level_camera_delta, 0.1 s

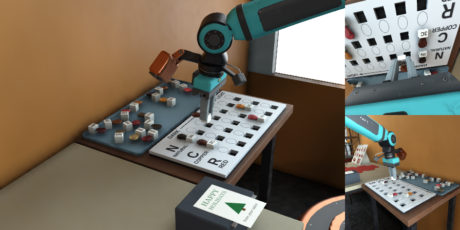R 75 519 999, -9 99 6, -48 1 -88, 21. Base. Camera 589, -1 46 89, 100 3 0

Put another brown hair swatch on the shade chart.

R531517465499506500490
